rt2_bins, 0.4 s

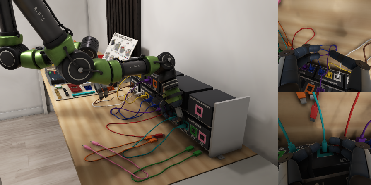R 622 -195 832, 11 16 -98, -8 99 15, 21, tips 0 -20 129, 12 18 131, -12 18 131. L 407 39 879, 20 -25 -95, 5 97 -24, 20, tips 0 19 129, 12 -18 131, -12 -18 131. Base. Camera 113 -978 1305, 39 85 -36, 91 -42 0

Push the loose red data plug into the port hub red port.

0 99 122 147 113 134 99 247 128 134 125 128 123 125 128 122 126 128 128 128 128 128 128 214 128 128 128 128 128 128 128 128 128 128 128 128
